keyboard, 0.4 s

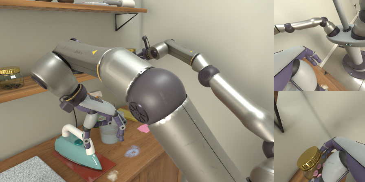R -36 206 1210, -86 36 36, 38 -1 92, 71, tips 17 6 137, 26 93 138, 5 93 138, -11 28 70. L -97 334 507, 0 100 2, -89 1 -45, 84, tips 17 -1 137, 27 -101 138, 6 -102 138, -11 -30 88. Camera 603, 0 33 94, 100 0 0

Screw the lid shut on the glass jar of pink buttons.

R> a1 f3 x15
